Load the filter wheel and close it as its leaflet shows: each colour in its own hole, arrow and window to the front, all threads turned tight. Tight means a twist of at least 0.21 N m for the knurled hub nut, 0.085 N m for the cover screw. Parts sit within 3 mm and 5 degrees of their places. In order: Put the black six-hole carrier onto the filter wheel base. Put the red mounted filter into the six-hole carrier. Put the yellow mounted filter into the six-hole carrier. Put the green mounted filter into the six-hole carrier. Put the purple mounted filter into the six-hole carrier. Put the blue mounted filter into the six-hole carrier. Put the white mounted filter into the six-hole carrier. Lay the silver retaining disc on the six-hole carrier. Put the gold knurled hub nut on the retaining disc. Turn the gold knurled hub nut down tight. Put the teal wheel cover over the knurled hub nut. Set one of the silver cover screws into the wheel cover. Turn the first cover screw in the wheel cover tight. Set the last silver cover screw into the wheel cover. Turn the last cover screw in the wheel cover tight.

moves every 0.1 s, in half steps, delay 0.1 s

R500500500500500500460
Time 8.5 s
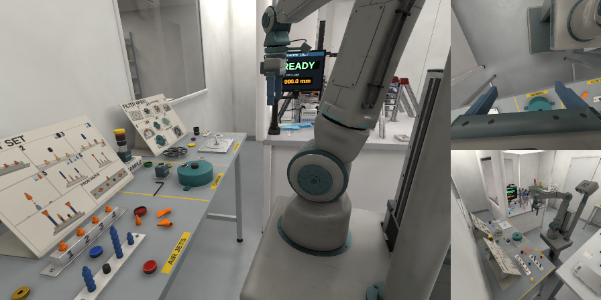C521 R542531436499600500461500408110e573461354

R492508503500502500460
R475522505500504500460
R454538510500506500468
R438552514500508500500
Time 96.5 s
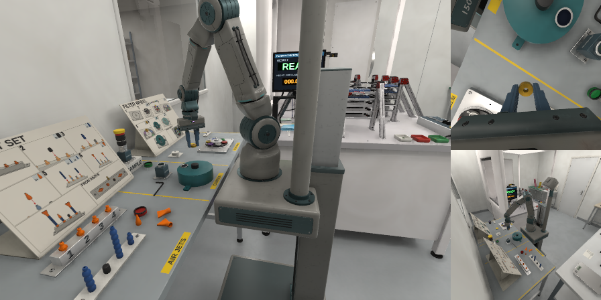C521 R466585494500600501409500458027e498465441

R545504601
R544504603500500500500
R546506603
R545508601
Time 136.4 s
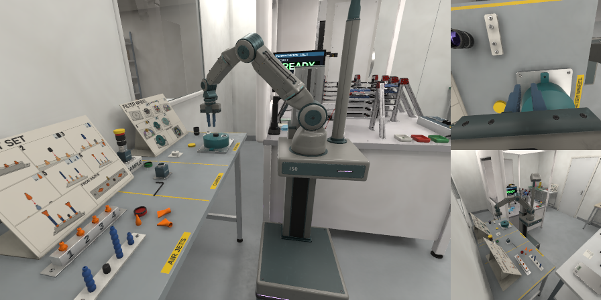C521 R479584570500600501597500476018e529487509

R474532603500516502500
R474534601502516500500
R477532590502512500500
R485530565500510502500
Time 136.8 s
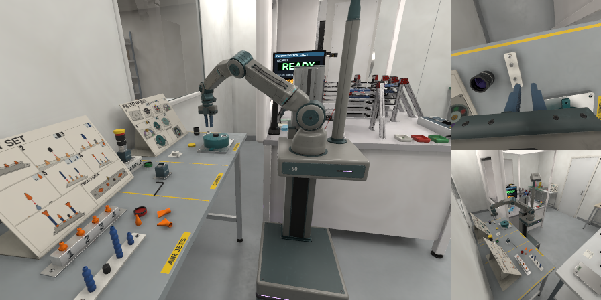C521 R473590592500600501594500466018e521503524

R491524537
R496512514
hold
R500498500
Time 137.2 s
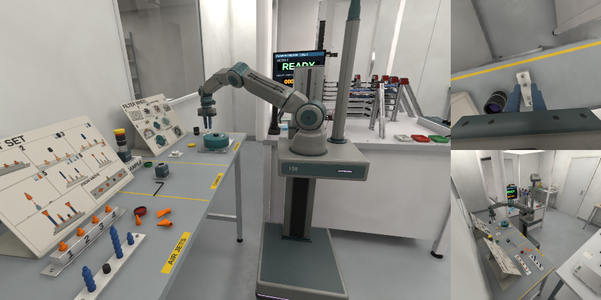C521 R471595602500600500592500461018e520513533

hold
R500504500
R498516498
R496524497500502500500
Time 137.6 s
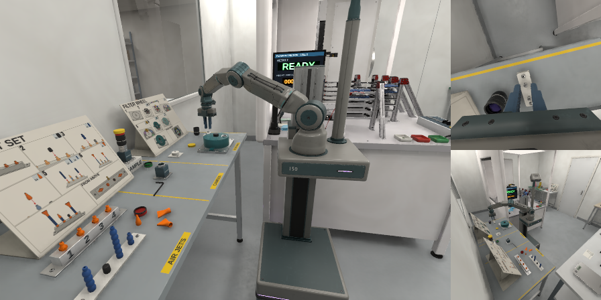C521 R471595602499600501592501462018e520512533

R496524497
R498516500
R500508500
hold
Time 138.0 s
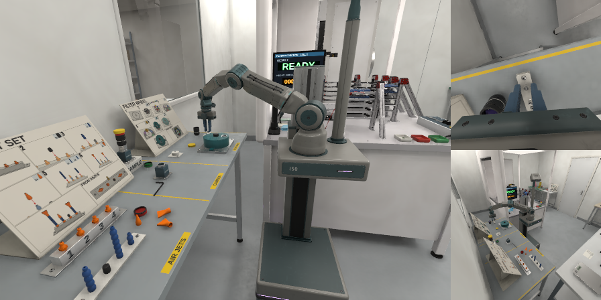C521 R470600601499600501592501461018e519515533

R500500500500500500481
hold
hold
hold
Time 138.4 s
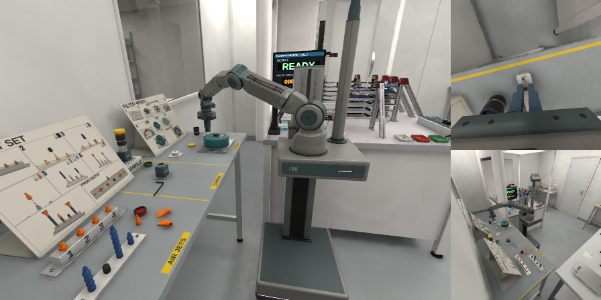C521 R470600602499600501592501461008e519515533

hold
hold
R500478500
R503458496
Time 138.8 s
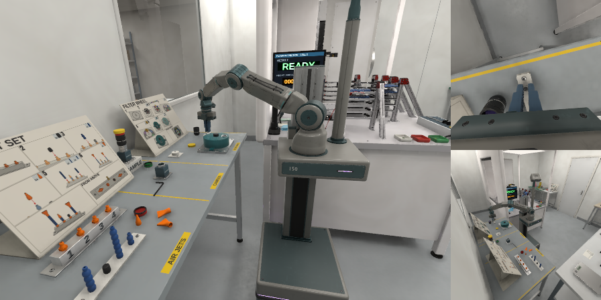C521 R470599602499600500592501461008e519514533

R510452483502498500500
R519462462500496500500
R533472434500492500500
R546482414500490498500e518422426
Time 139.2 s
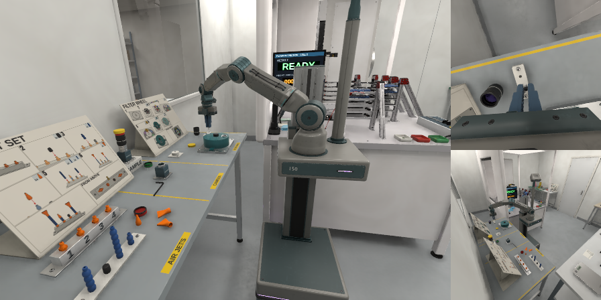C521 R474591594499600501593502464008e522502525

R552490402500488498500
R552498402500488498500
R552508404498490500500
R549514410498490500500
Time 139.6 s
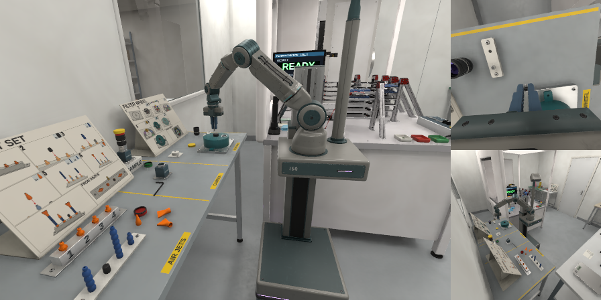C521 R486590573499600501596501471008e529487510

R536518430500492498500
R522520457500494498500
R511514479
R503506494
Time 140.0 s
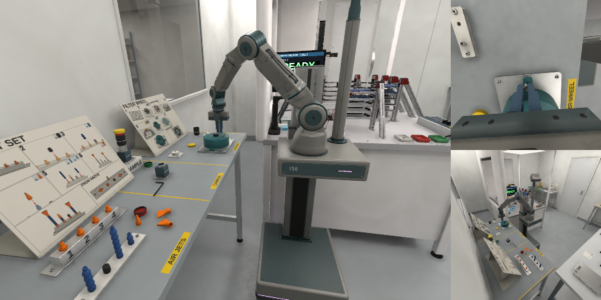C521 R491594563500600501597501476008e532482505

hold
hold
R502508500
R504514501498500502500
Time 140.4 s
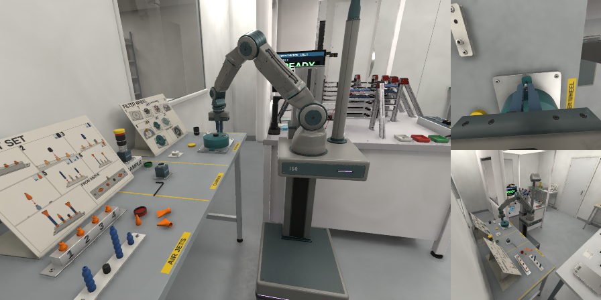C521 R491594563500600501597501476008e532482505

R502514500
R502510502
R500508500
R500508500
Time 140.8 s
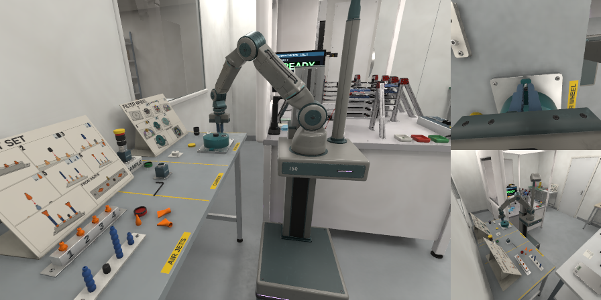C521 R492597563499600500597501476008e531484507

R500508500
R500506500
R500506500
R498506500
hold
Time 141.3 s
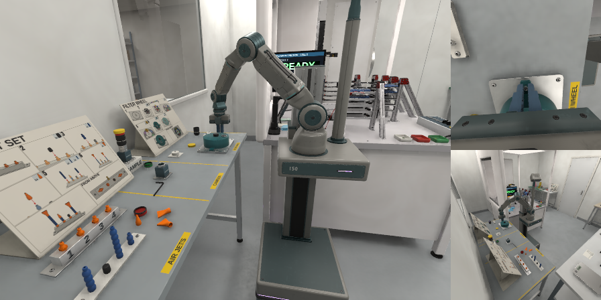C521 R492598563499600500597501476008e531484507

hold
R500500500
hold
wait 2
R500500500500500500510
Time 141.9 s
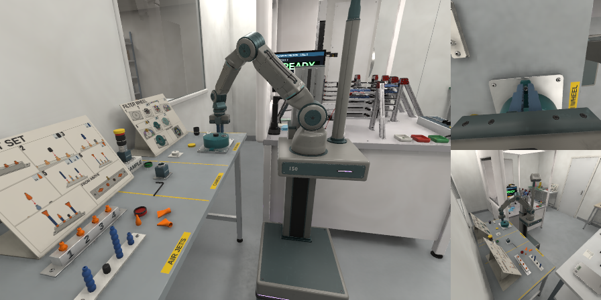C521 R492598563499600500597501476008e531484507

R500500500500500500505
hold
hold
R499502504
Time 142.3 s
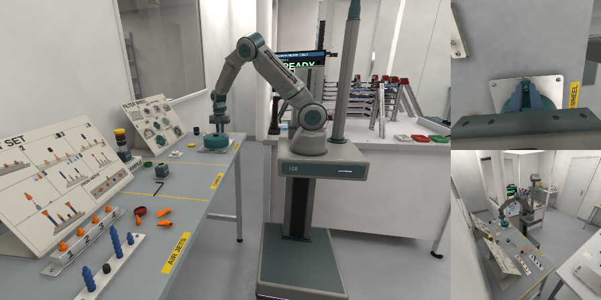C521 R492598563499600500597501476013e531484507

R502508512
R504510517
R496506512
R490502499
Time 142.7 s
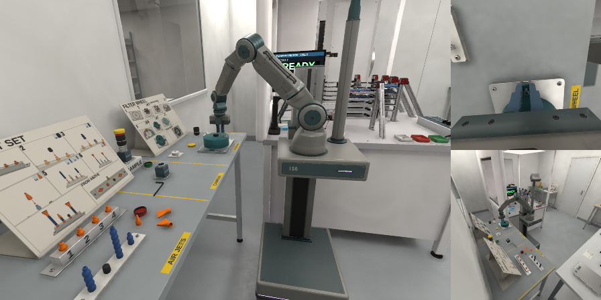C521 R492600565499600500597501476013e530485509

R488500482
R490500472
R501500476
R511500493
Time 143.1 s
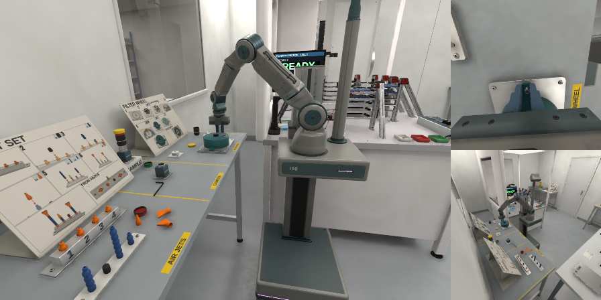C521 R491600562500600500597500476013e530485507

R514500516
R508498527
R497498522
R487500504
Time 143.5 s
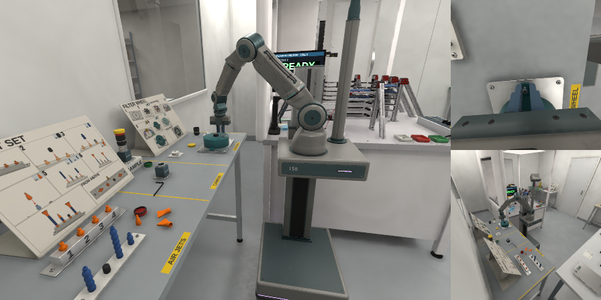C521 R493600564499600500597501476013e531485509

R484500484
R489500474
R501500478
R511500493
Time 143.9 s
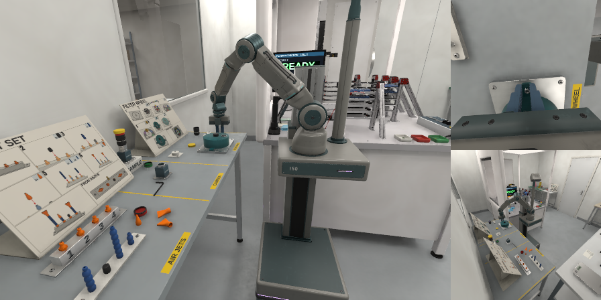C521 R491600562499600500597501476013e531484508

R516500514
R509500525
R497500522
R487498506
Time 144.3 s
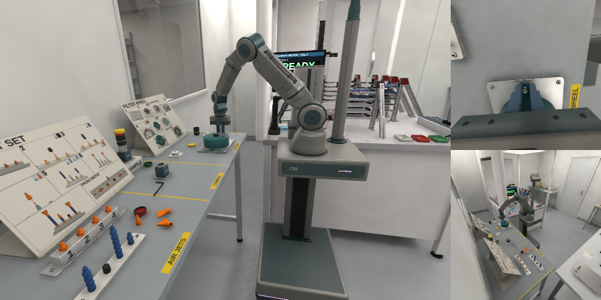C521 R493600564499600500597501476013e531484509

R486500486
R489500474
R501500476
R511500491
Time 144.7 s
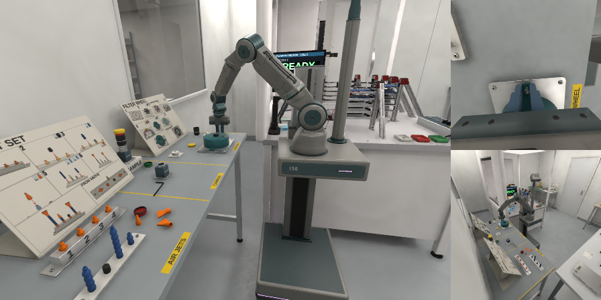C521 R491600563500600500597501476014e530485508

R516498516
R508498527
R497500522
R487500504e486510496
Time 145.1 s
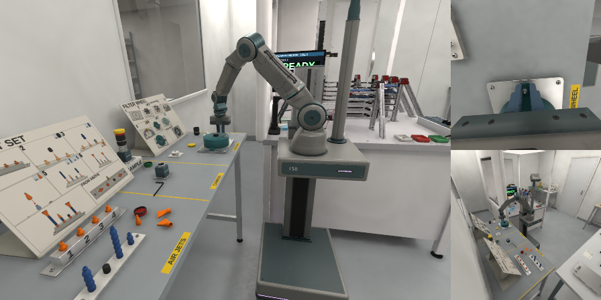C521 R493600564499600500597501476013e531484509

R484500484
R489500474
R501500476
R511500491
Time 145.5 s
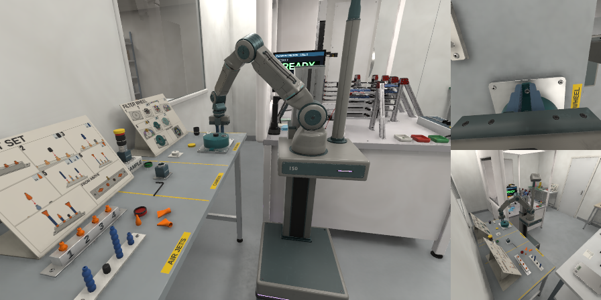C521 R491600563500600500597500476014e530485508

R514500514
R508498527
R497500524
R487500506
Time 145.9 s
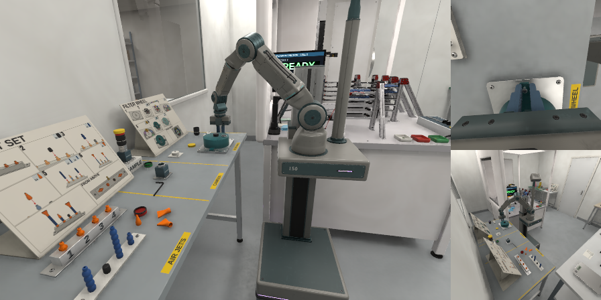C521 R493600564499600500597501476013e531485509

R484500482
R490498472
R501498478
R511500493
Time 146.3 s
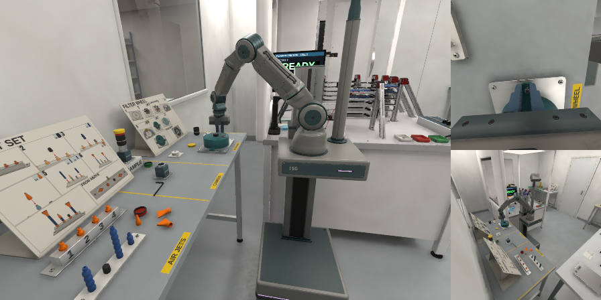C521 R491600562499600500597501476013e530484507

R516500514
R509500525
R497500524
R487500506
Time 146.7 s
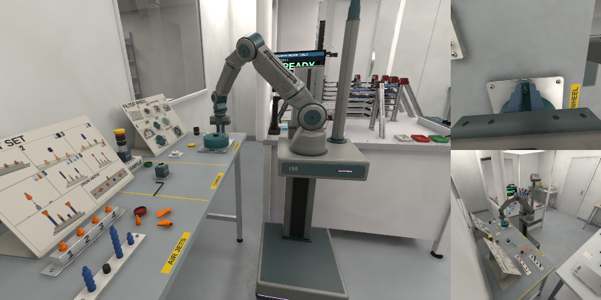C521 R493600565499600500597501476013e531485509

R484500484
R489500474
R501498478
R511498493
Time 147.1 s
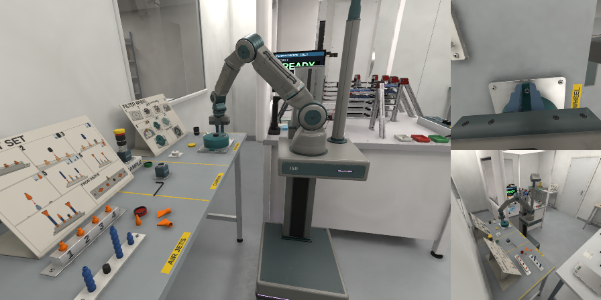C521 R491600563500600500597500476014e530485508

R516500514
R508500527
R497500524
R487500506
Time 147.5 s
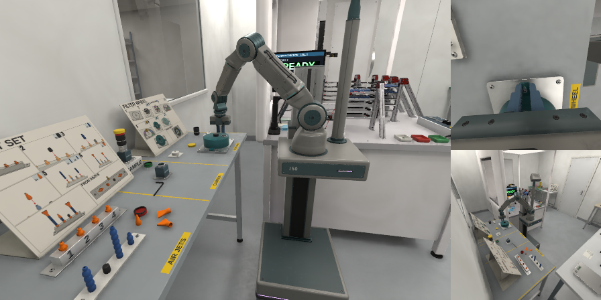C521 R492600564499600500597501476013e531484509

R486500484
R489500474
R501500478
R511500491
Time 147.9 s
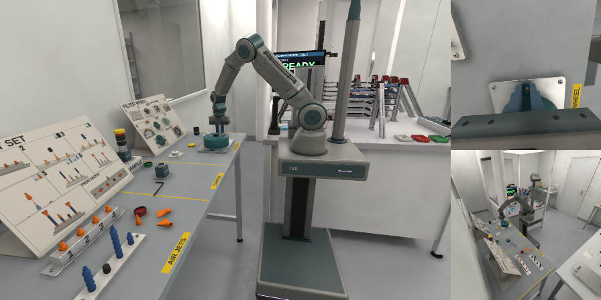C521 R491600562500600500597500476013e531484508

R516500514
R513500526e499506510
R509500519
hold
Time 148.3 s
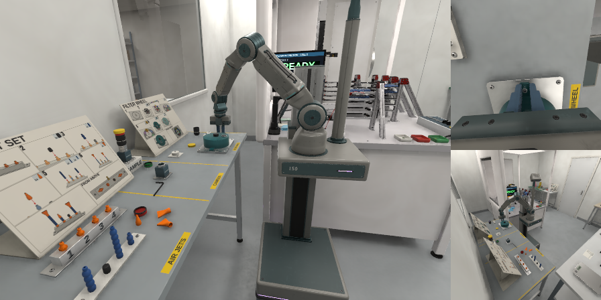C521 R493600564498600500597502476014e531485509

hold
hold
R496498501
R486498502
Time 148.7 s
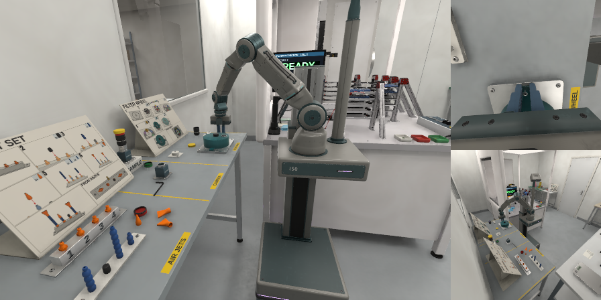C521 R493600565499600500597501476013e531485509

R483500490
R487502474
R497500475
R508500485
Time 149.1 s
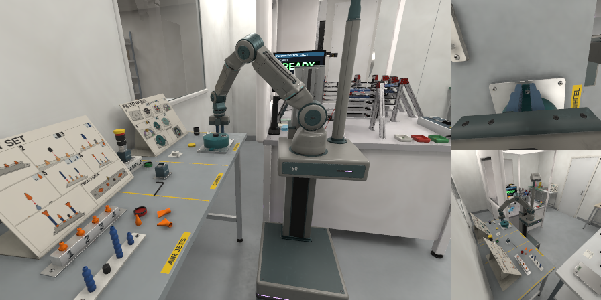C521 R491600563499600500597501476014e530485508

R515500506
R511500524
R500500526
R490500515
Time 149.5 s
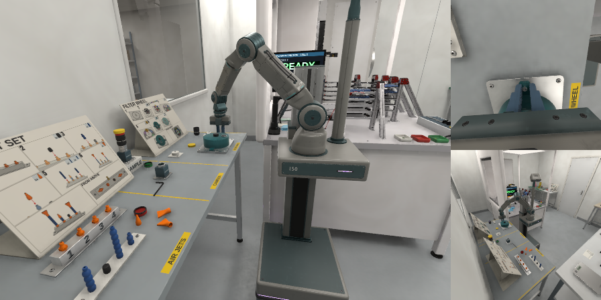C521 R492600563499600500597501476014e531484508

R485500490
R487500474
R497498475
R510498487
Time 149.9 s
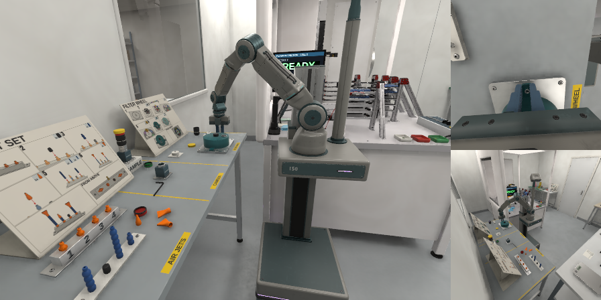C521 R491600562499600500597501476014e531485507

R515500508
R511500524
R501500524
R490500515
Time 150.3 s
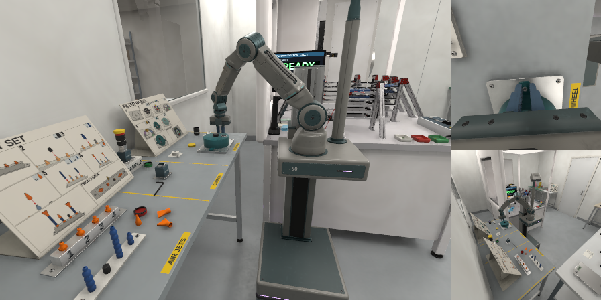C521 R492600563499600500597501476014e531484509

R485500492
R487500476
R497500475
R510500487
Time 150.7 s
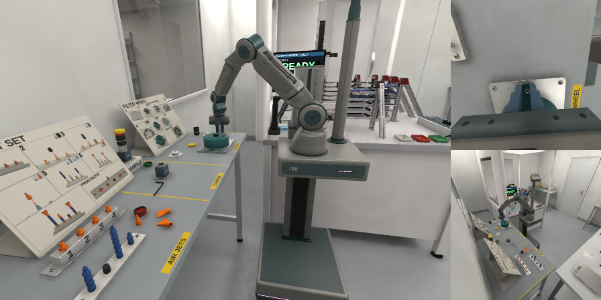C521 R491600562499600500597501476014e531485508

R515500508
R511498526
R501500524e491510509
R488500512
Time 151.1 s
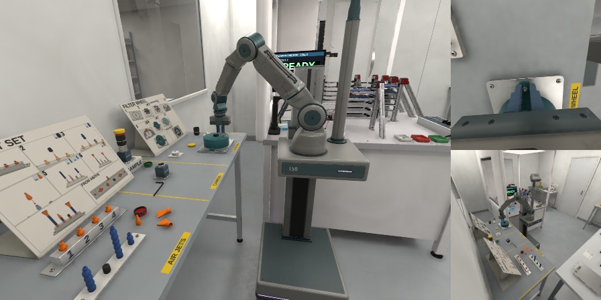C521 R492600563499600500597501476014e531484509

R483500490
R487500474
R497500475
R510500487
